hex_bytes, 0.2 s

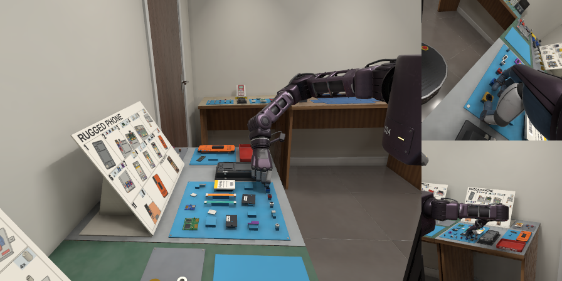R 161 402 716, 0 100 -1, -8 -1 -100, 13, tips 14 21 90, 14 58 91, 5 37 62, -8 34 56, -18 33 51. Base. Camera 411, -1 32 95, 100 4 0

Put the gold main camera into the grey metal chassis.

800800800800800800EE38018418008017BE7FE800800800800800800800800800800800800
